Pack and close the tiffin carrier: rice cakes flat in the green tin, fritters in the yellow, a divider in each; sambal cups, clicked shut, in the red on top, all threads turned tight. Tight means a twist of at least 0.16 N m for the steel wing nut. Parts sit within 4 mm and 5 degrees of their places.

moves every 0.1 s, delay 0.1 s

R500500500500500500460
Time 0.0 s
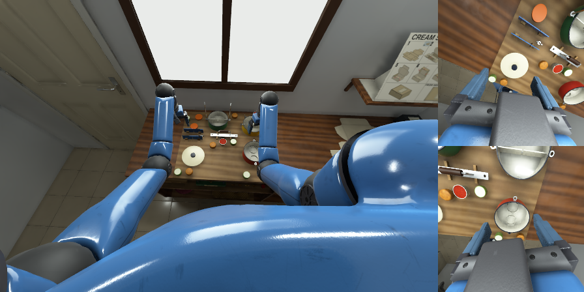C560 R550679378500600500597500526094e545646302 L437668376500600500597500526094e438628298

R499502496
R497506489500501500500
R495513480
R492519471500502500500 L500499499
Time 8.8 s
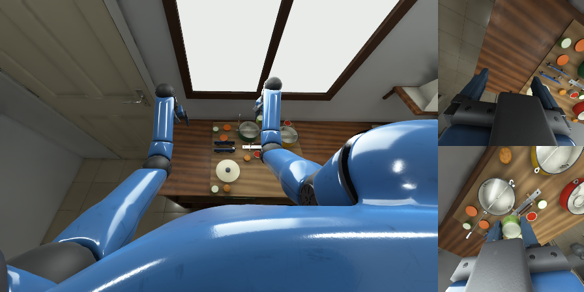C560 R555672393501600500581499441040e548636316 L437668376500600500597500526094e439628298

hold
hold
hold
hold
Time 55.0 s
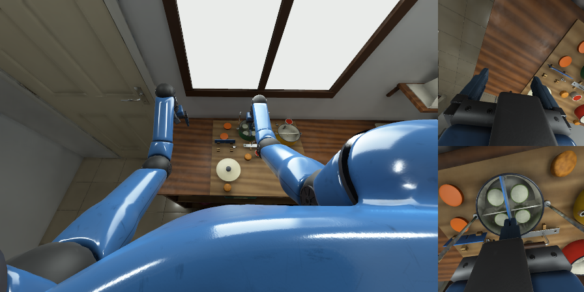C560 R547704400500600501600500500002e545633321 L437668376500600500597500526094e438628298

hold
R500500500
hold
hold
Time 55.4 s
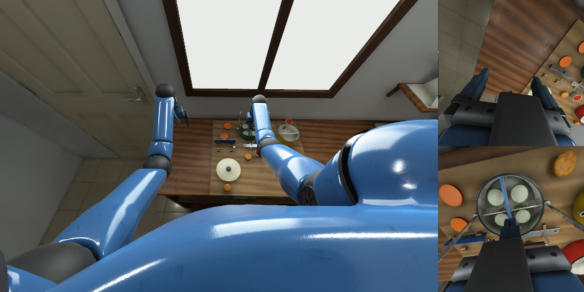C560 R547704400500600500600500500002e545633321 L437668376500600500597500526094e438628298

hold
R500500500
R501502500
R501505499
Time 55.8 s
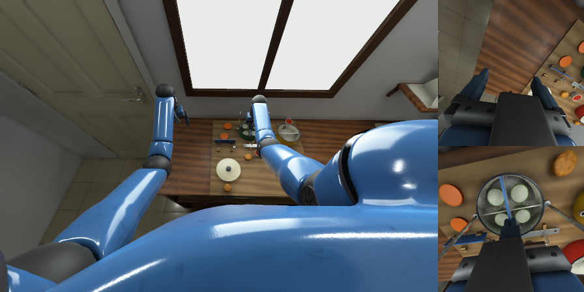C560 R547704401500600500600500500002e545633321 L437668376500600500597500526094e438628298

R501507499
R501500500
R501500499
hold
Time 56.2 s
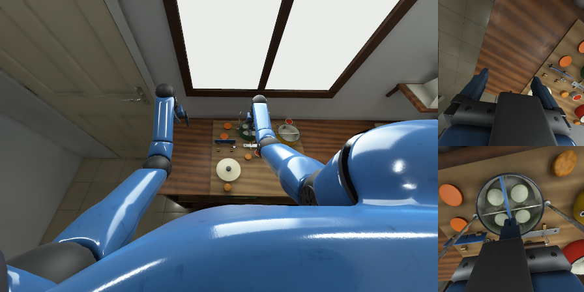C560 R547704401500600501600500500002e545633321 L437668376500600500597500526094e438628299

hold
hold
hold
R500500499
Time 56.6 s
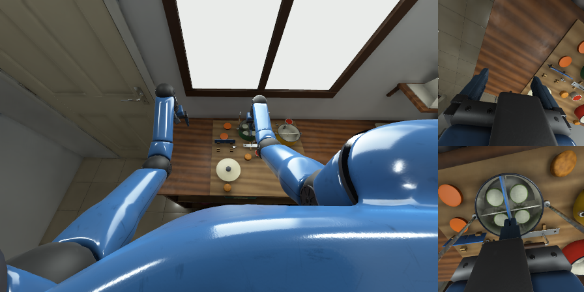C560 R547704400500600501600500500002e545633321 L437668376500600500597500526094e438628298

R500503500
R500505500
R500505500
R500505499
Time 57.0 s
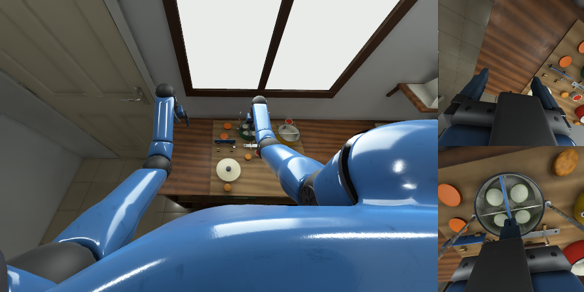C560 R547705400500600500600500500002e545633321 L437668376500600500597500526094e438628298

R500505499
R500505499
R500505500
R500505500
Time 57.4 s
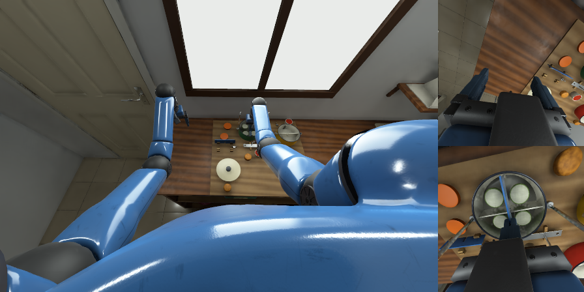C560 R547708400500600500600500500002e545633322 L437668376500600500597500526094e438628298

R500505500
R500505500
R500505499
R500505499
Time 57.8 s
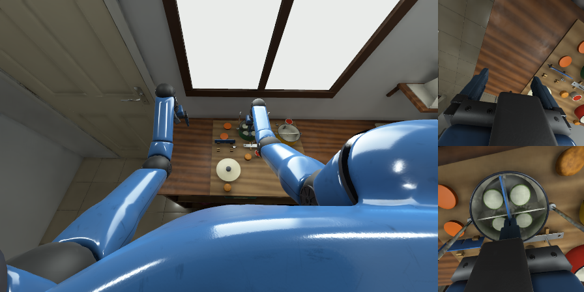C560 R547710400500600501600500500002e545632322 L437668376500600500597500526094e438628298

R500506500
R500506500
R500505500
hold
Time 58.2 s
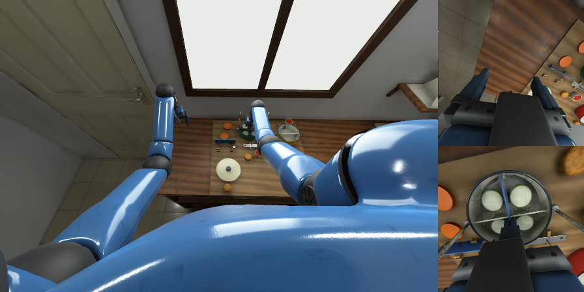C560 R547713400500600500600500500002e545631323 L437668376500600500597500526094e438628298

hold
R500500499500500500514
R500500499
hold
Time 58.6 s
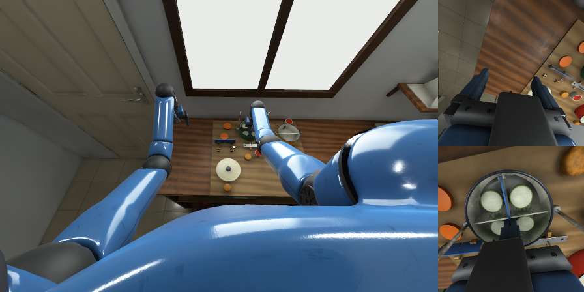C560 R547714400500600500600500500002e545631323 L437668376500600500597500526094e438628298

hold
hold
hold
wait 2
R500492500
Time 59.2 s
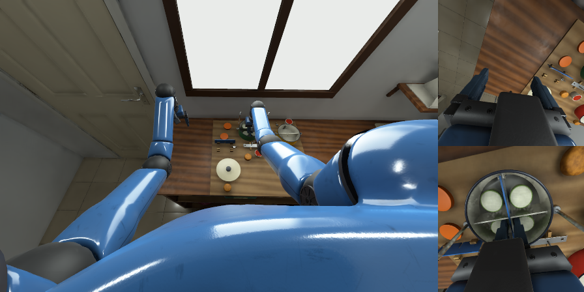C560 R547714400500600500600500500016e545631323 L437668376500600500597500526094e438628298

R500484499
R500480495500498500500
R501481490501496500500
R503485485502492500500
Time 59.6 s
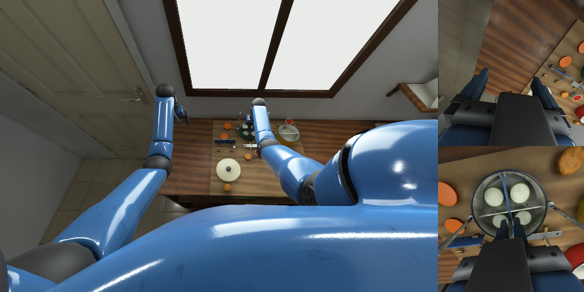C560 R548706398500600501600500503016e545636318 L437668376500600500597500526094e438628298

R507490481502489501506
R518493481503485501500
R530495483504482502500
R542497485505479503500
